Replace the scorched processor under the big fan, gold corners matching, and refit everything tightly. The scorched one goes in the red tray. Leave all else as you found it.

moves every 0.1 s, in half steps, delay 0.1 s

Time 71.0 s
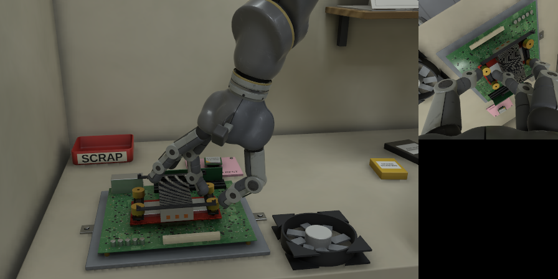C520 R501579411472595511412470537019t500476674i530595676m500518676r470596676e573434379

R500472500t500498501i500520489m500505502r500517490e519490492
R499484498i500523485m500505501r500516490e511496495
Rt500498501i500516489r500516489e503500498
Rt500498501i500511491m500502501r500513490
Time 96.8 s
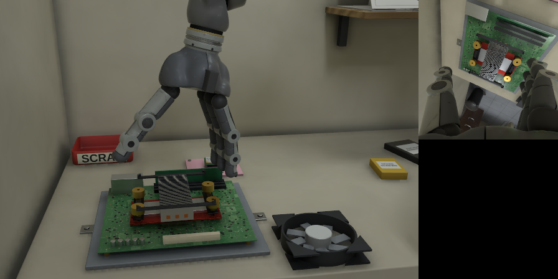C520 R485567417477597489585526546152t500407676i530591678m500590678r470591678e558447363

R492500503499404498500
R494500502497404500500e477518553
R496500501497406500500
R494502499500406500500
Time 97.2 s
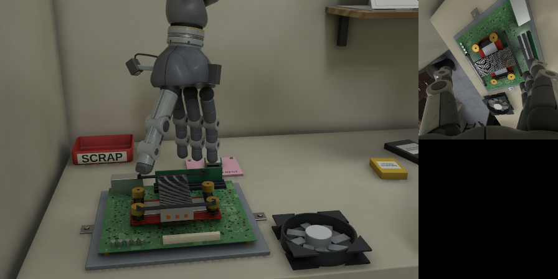C520 R484566417492597476531526591152t500407676i530590678m500590678r470591678e554448377

R494502499500406500500
R494500499499406498500
R494500499499406498500
R494500499498406501500
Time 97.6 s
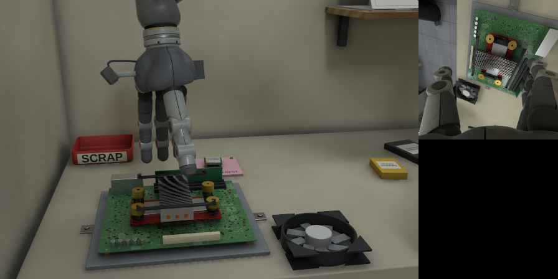C520 R484567417511597477462526589152t500407676i530590678m500590678r470591678e550453385

R496500498500406500500e485518503
R495500496500404500500
R494500495500406500500
R496502498500410500500
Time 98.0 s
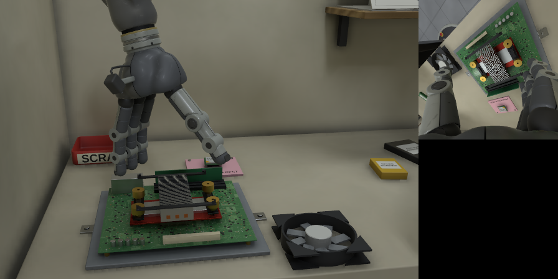C520 R483567417522597487415526547152t500407676i530590678m500590678r470591678e547456387

R498506497500418500500
R498524497502444499500
R499540498502472499500
R500546500500490500500
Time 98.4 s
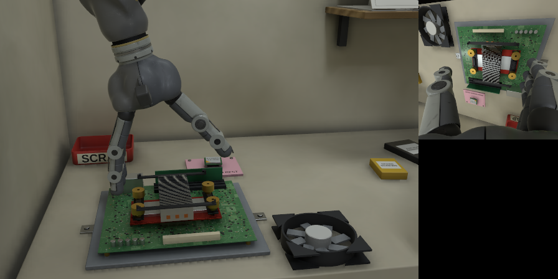C520 R482570417526597503404526490152t500407676i530590678m500590678r470591678e547457386

R501540502
R503522500500500500500
hold
hold
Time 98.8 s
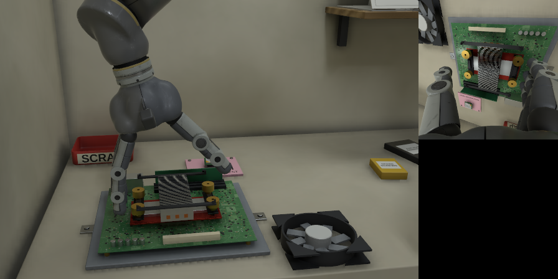C520 R482577417526597503404526487152t500407676i530590678m500590678r470591678e544460386

hold
hold
R509500523
R522498541
R532498521
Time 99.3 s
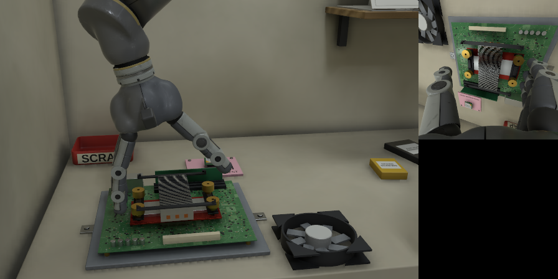C520 R483577418526597504404526487152t500407676i530590678m500590678r470591678e545460387

R535500487e518474484
R528500473
R522500465i500495502m500493503
R517500458i500491504m500491504r500491504
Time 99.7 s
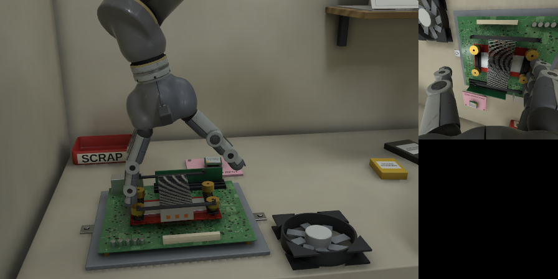C520 R488577421525597504404525489152t500407676i530597675m500597675r470598675e548456386

R508500453i500487505m500491503r500486506
R494502453i500483507m500497501r500482508
R479506473i500483507m500501500r500482508
R471508504i500489504r500487505
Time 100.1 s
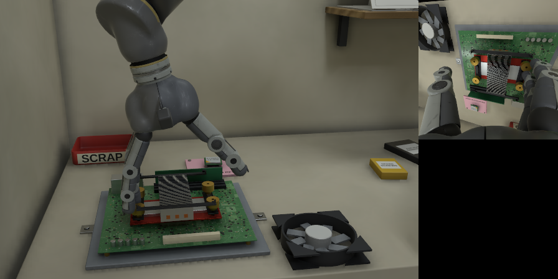C520 R488576413524597504403524490152t500407676i530593677m500589678r470594676e549454383

R472506532i500499501m500501500r500497502
R491500550i500505499r500504499
R514498551i500507498r500506498
R531498520r500505497
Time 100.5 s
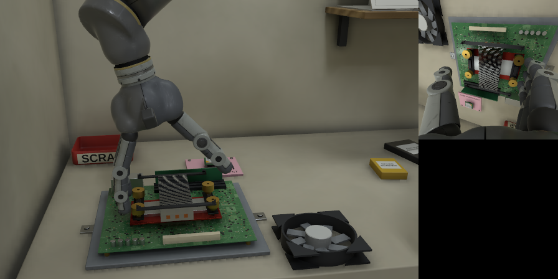C520 R483577419526597503404526487152t500407676i530586680m500591678r470586680e545460387

R536500485r500503498
R529500472m500496501
R522500465i500496501m500492503
R514498458i500492503m500489504r500492504
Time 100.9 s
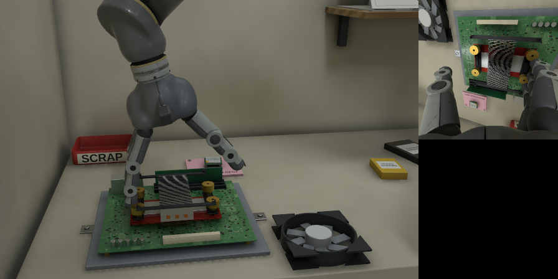C520 R488577421525597504404525489152t500407676i530597676m500598675r470597675e548456387

R508498453i500488505m500489505r500487506
R495502455i500484507m500496502r500482508
R480506472498492497500i500483507m500501500r500482508
R470508502i500488504m500502499r500486505
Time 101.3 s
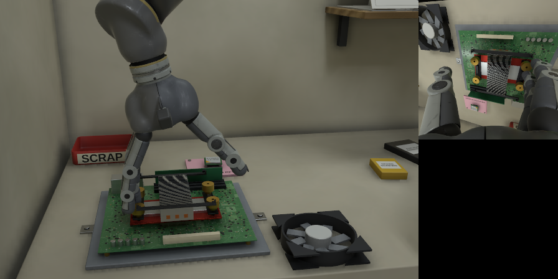C520 R488576414524597504404524490152t500407676i530594677m500588679r470595676e549454384

R470504531i500497501r500495502
R490500551i500504499r500504499
R515500553i500507498r500507498
R533500519r500506498
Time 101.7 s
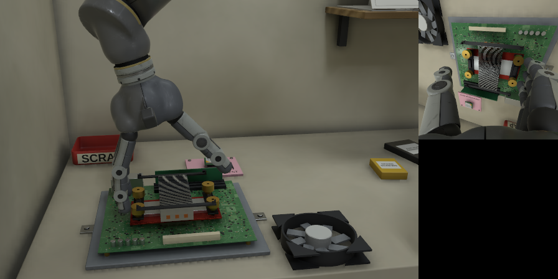C520 R483577419525597504404526487152t500407676i530585680m500590678r470585680e545459387

R536498485e519474482
R529498472r500501499
R522500465m500493503
R514498458i500492503m500491504r500491503
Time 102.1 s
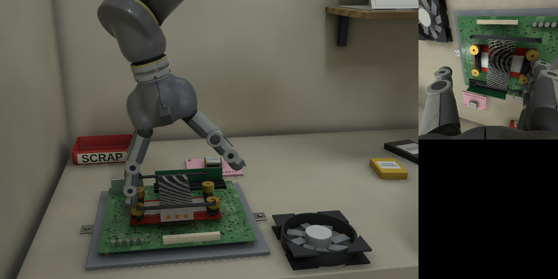C520 R488577421525597504404525489152t500407676i530598675m500597675r470598675e548456386

R508498453i500487506m500490505r500486506
R495500455i500483507m500496502r500482508
R480504472i500483507m500501500r500481508
R470506502i500488504r500486505
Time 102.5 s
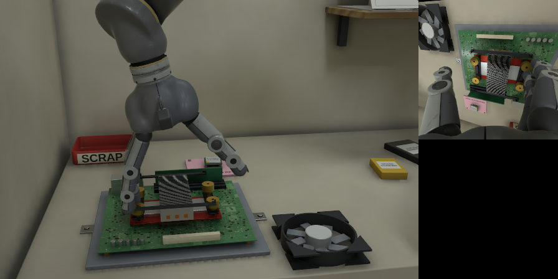C520 R488576413524597504404524490152t500407676i530594677m500590679r470595676e548454383

R470504531i500497501r500496502
R491500550i500504499r500505499
R515500553i500507498r500507498
R531500520i500506498r500506498
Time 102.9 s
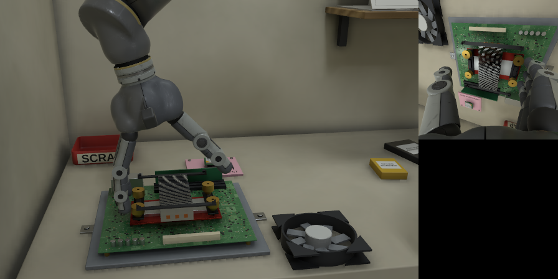C520 R483577419526597504404526487152t500407676i530585680m500591678r470586680e545459386

R536498485i500503499r500503499
R529498472m500496501r500501499
R522500465m500493503
R514498458i500492503m500490504r500491503
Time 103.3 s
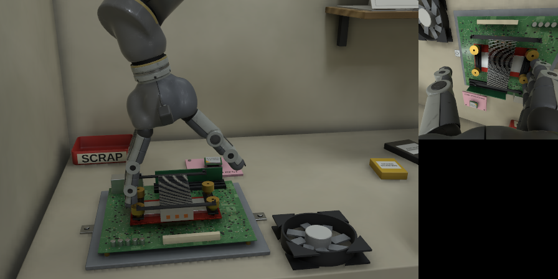C520 R488577421525597504404525489152t500407676i530597675m500598675r470598675e548455387

R508498453i500487505m500489504r500487506
R494500453i500483507m500495502r500482508
R480504472i500483507m500501500r500481508
R470506502i500488505r500486505
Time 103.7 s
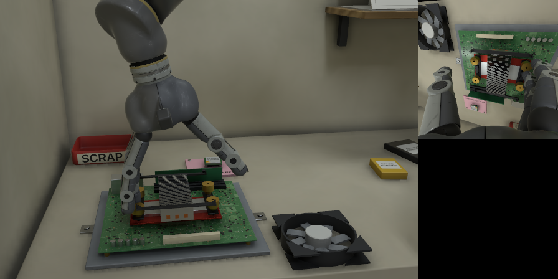C520 R488576414524597504404524490152t500407676i530594676m500588679r470595676e549454384

R470504526i500498501r500496502
R481500528i500504499r500505499
Ri500507498r500507498
Ri500505498
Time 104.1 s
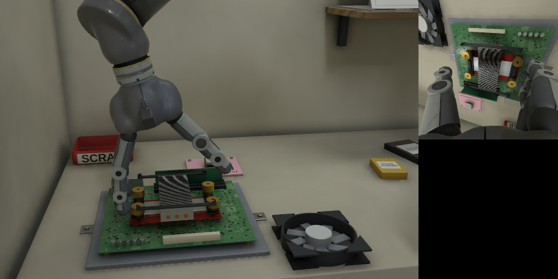C520 R482577417526597503404526487152t500407676i530585680m500590678r470585680e545460386

hold
R502500503
R510500525
R521500539
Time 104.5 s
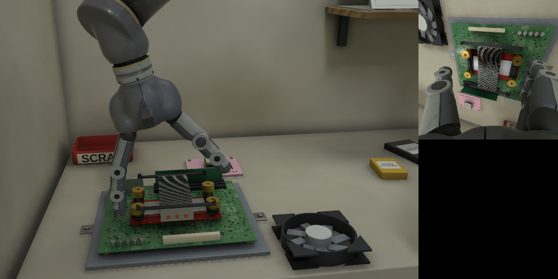C520 R482577417525597503404526487152t500407676i530590678m500590678r470590679e545460386

R531500520
R535500487
R529498472
R522500465m500493503
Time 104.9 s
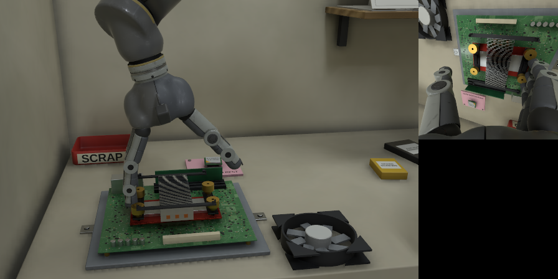C520 R487577421525597504404525488152t500407676i530594676m500596676r470594677e547456388

R515498460i500492504m500491504r500491504
R508498453i500488505m500491503r500487505
R494502453i500484507m500496501r500482507
R479506471i500483507m500501500r500481507e482520486
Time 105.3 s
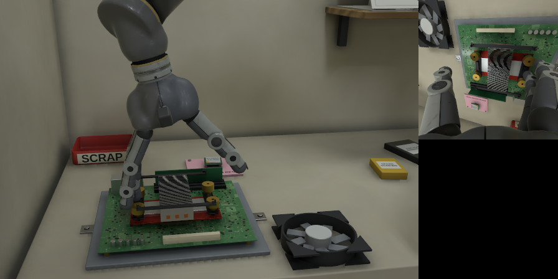C520 R488576415524597504403524491152t500407676i530600674m500589679r470601673e549454385

R471506504i500489505r500487505
R472504532i500499501m500501500r500498501
R493500552i500505498r500505499
R514500551r500507498
